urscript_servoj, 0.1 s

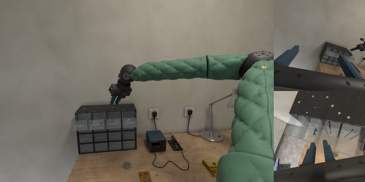R joints 10 119 -4 114 -79 53 43, 668 -609 158, 59 -5 -81, -26 -96 -13, 21. L joints 55 21 -20 128 -128 71 24, 696 22 262, 65 -76 -7, -75 -65 11, 110. Torso joints 627. Camera 107 -88 363, 60 -78 -18, -79 -61 -1
servoj([0.1680, 2.0753, -0.0634, 1.9844, -1.3771, 0.9196, 0.7538]) # right
rq_move(206) # right
servoj([0.9637, 0.3625, -0.3450, 2.2323, -2.2303, 1.2476, 0.4175]) # left
rq_move(0) # left
set_torso([0.627])

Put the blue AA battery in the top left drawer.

servoj([0.0098, 2.1350, 0.0492, 1.9279, -1.3329, 0.9937, 0.8298]) # right
servoj([0.9657, 0.3618, -0.3453, 2.2312, -2.2292, 1.2485, 0.4177]) # left
set_torso([0.626])
